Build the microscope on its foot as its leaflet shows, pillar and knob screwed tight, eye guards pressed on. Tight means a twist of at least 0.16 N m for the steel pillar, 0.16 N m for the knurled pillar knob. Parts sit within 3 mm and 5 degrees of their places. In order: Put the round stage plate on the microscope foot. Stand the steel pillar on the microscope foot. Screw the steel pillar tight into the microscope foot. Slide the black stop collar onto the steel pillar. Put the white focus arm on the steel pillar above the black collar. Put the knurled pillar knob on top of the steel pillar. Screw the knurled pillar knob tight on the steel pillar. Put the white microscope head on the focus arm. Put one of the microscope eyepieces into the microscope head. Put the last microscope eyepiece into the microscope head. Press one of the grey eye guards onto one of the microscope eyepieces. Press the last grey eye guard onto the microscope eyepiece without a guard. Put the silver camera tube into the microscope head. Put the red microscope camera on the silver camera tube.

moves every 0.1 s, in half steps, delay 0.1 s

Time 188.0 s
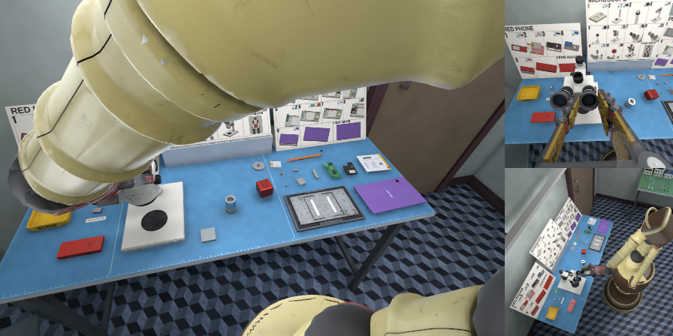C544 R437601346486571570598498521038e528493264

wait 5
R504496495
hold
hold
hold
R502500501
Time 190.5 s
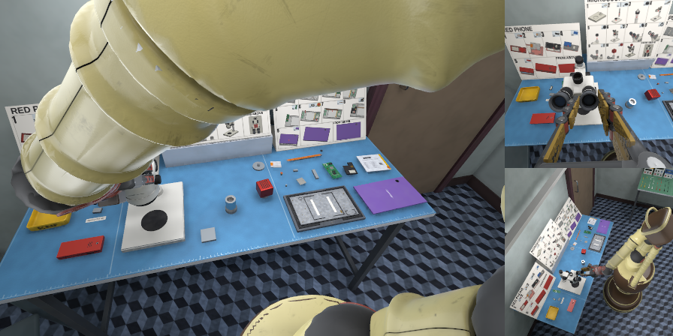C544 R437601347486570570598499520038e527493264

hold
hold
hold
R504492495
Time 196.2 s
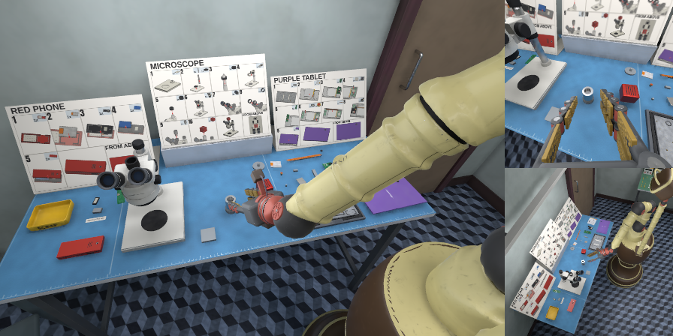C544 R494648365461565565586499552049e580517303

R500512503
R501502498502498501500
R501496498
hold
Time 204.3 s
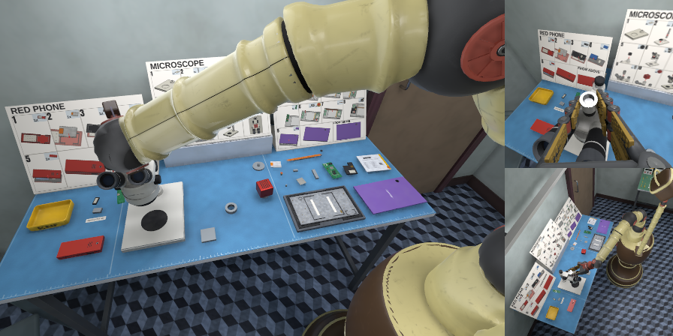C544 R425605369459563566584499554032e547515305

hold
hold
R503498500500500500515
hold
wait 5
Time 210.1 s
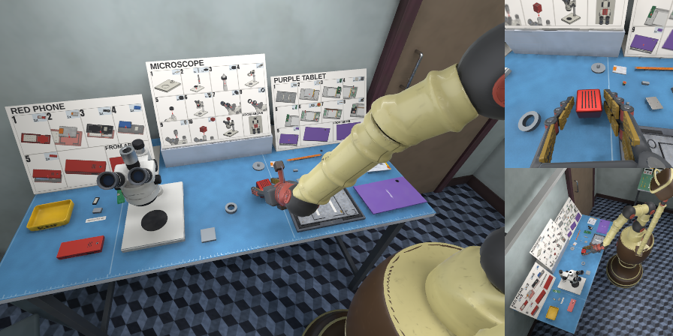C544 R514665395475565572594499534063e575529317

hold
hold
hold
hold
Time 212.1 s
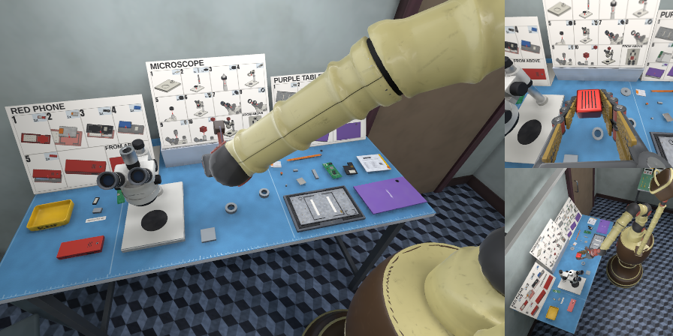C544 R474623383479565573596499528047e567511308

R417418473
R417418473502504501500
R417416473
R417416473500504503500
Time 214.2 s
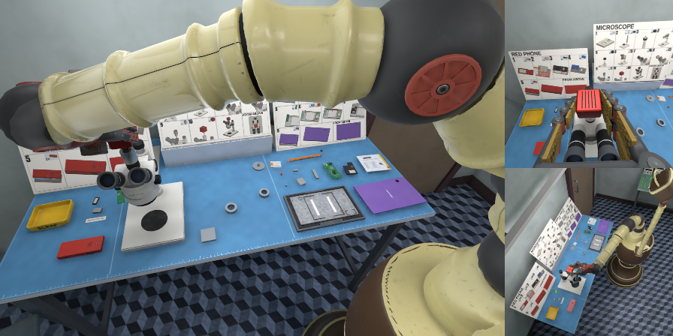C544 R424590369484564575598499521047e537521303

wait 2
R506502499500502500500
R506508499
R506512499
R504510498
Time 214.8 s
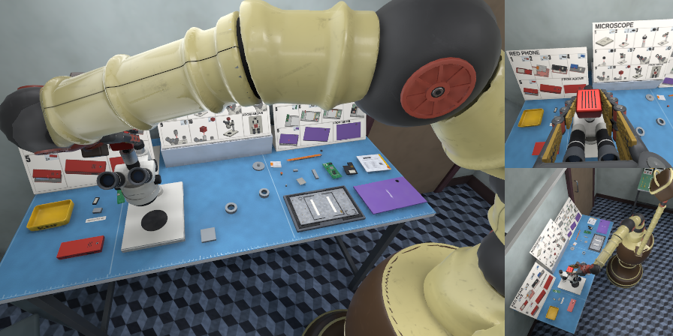C544 R424592369485564575598499520047e537521303

R504508498
R504508498
R503510500
R503508500
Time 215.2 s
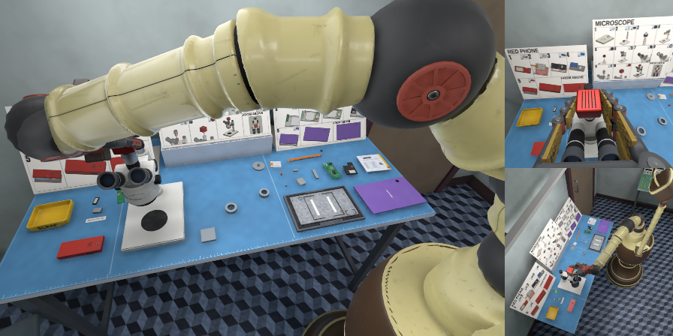C544 R424595369485564575598499520047e537522303

R504502498
R504498498
hold
hold
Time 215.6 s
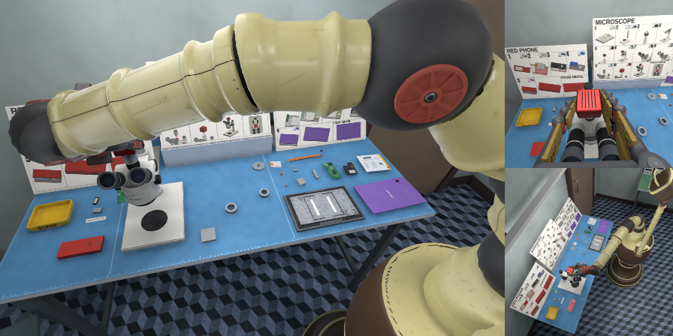C544 R424596369485564576598499520047e536522303

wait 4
R501498498
hold
hold
hold
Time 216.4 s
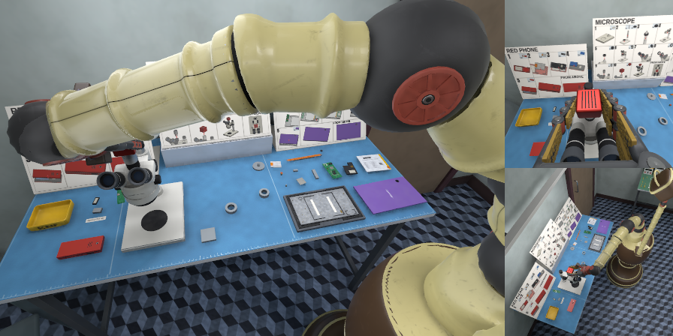C544 R424596369485564576598499520047e536523303

hold
hold
hold
hold
R501498498
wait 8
R501498498500500500514
hold
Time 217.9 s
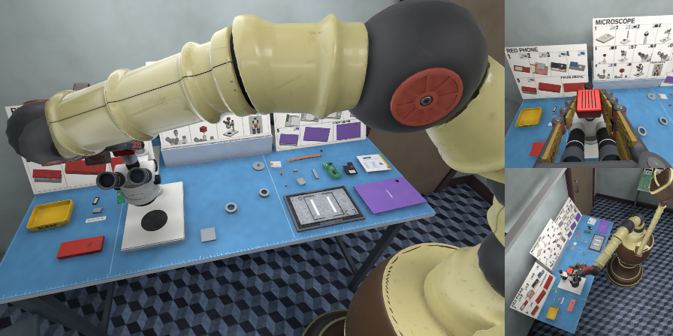C544 R424596369485564576598498520047e535523303

hold
hold
R506494499
hold
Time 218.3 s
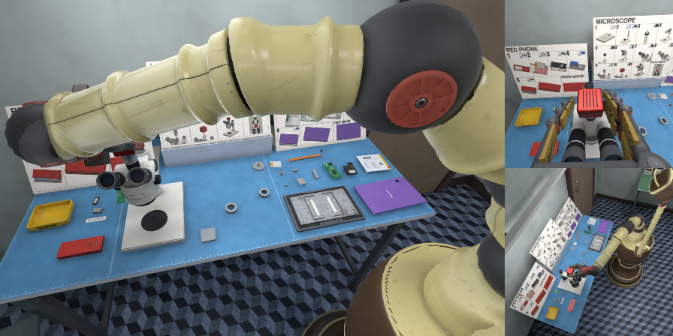C544 R423596369486564576598498520061e535523303

R506492495
R505486486
R508474473
R512460456
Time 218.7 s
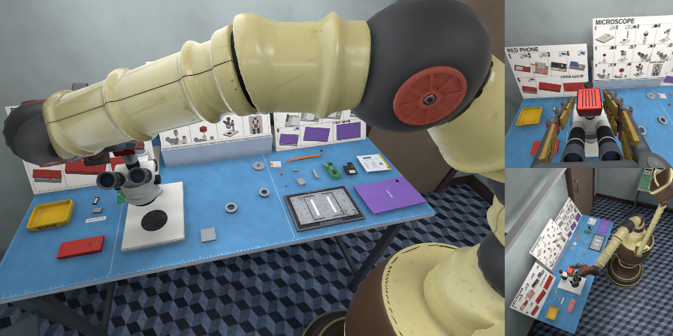C544 R424595368485564576598498520061e536522303

R515446445500500500525
R515434438
R516432444
R512436451
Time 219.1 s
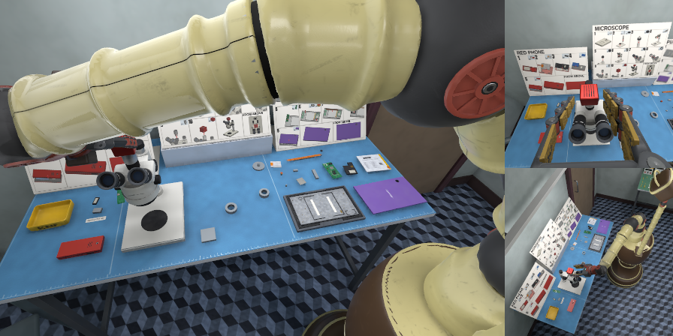C544 R426582355485564576598499520061e541517297

R510448465
R507462475
R505476486
R505488494
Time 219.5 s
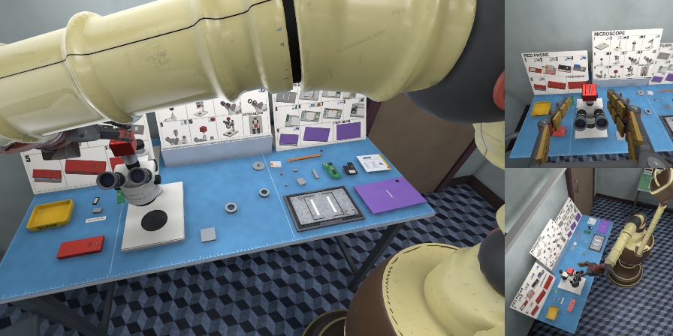C544 R427575350485564576598498520082e543515295

hold
R504496498
hold
hold
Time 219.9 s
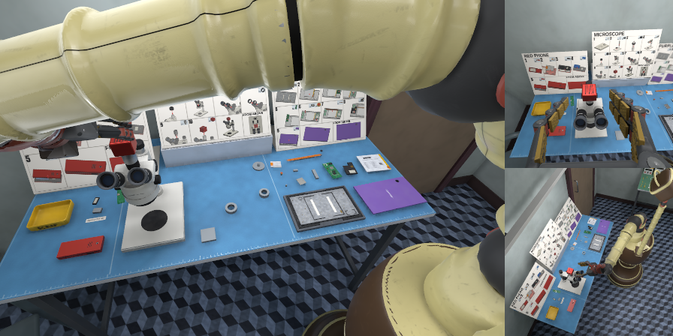C544 R427574349486564576598498520086e543514294

hold
hold
hold
hold
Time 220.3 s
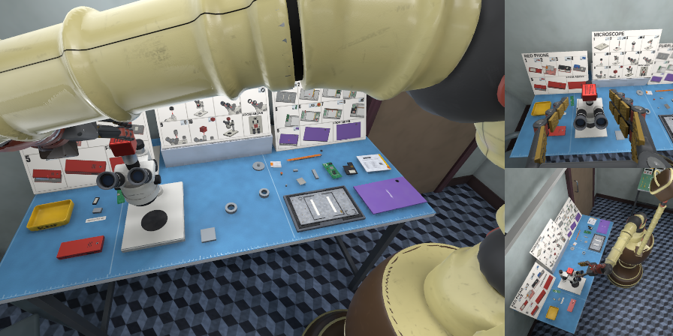C544 R427574349485564576598498520086e543514294

done
